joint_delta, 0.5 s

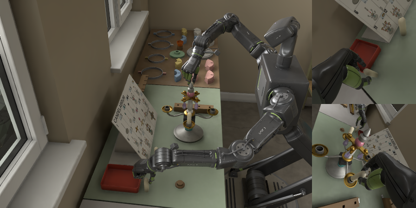R joints 122 44 -110 112 110 -45 4, 443 -65 244, 2 6 -100, 50 86 6, 5, tips 16 34 124, 16 63 125, 7 45 63, -10 43 56, -22 42 51. L joints 67 52 -52 48 92 -67 -45, 604 468 78, 0 0 -100, -86 50 0, 19, tips 15 -23 124, 16 -70 125, 7 -43 74, -10 -41 66, -22 -39 60. Torso joints 331. Base. Camera 418 1376 1106, 12 -81 -57, -99 -14 -2

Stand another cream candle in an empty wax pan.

R491501494506485511505495t502517494i502483494m500500500r500500500l500500500 L493495502492501507492499t500500500i500500500m500500500r500500500l500500500 B500500500
